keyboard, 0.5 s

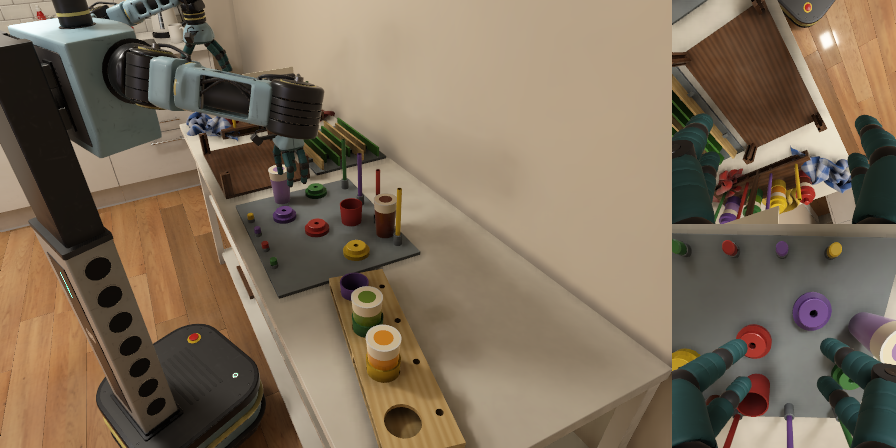R -139 543 1060, 0 100 -1, -42 1 91, 59, tips 18 -37 131, 19 38 131, -19 37 131, -19 -37 131. L -409 360 1415, 0 100 5, -100 0 8, 112, tips 19 66 131, 19 -66 131, -19 -66 131, -19 66 131. Base. Camera 707, -3 55 83, 100 5 0

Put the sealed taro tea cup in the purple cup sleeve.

R> a40 f5 w97 L> w1
